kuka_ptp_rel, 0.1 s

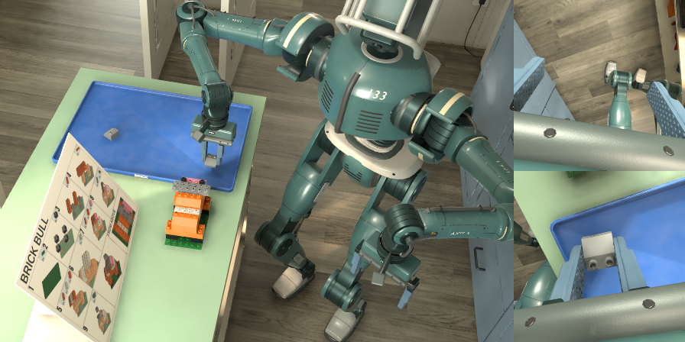R joints 79 72 -87 133 -101 82 33, 344 -256 92, 10 5 -99, 47 -88 0, 30. L joints 109 64 -98 103 100 -97 39, 441 329 220, 0 0 -100, 0 -100 0, 110. Torso joints 365. Base. Camera 1202 553 1335, -54 -41 -74, -67 74 8

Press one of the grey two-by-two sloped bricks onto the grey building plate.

R: PTP_REL {A1 1.98, A2 -0.35, A3 -0.47, A4 -1.97, A5 2.22, A6 0.31, A7 -8.49}
R: GRIP(0.3)
L: PTP_REL {A1 -0.19, A2 0.07, A3 -0.10, A4 0.11, A5 -0.15, A6 0.25, A7 0.01}
SET_torso({t1 2.0})
